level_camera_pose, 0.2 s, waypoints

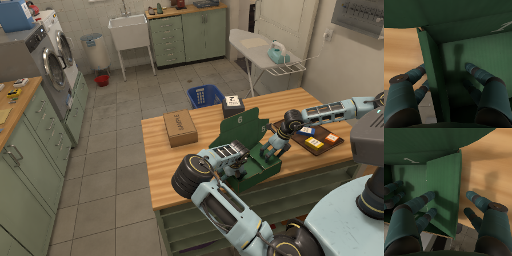R 289 801 783, -30 95 9, 84 22 50, 55, tips 19 -31 130, 19 41 131, -19 40 131, -19 -30 130. L 105 844 710, -6 96 28, 96 -2 29, 62, tips 19 39 131, 19 -39 131, -19 -39 131, -19 38 131. Base. Camera 1756, -5 62 79, 100 8 0
R572700446470595509584522550055t500500500i500500500m500500500r500500500 L526711427494596528596498529062t500500500i500500500m500500500r500500500 B500500500

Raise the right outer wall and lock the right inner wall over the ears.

R572701446473596513585517550049i500492500m500492500r500500501 L526713427490596528596502529062i500499500r500507501 B499500500
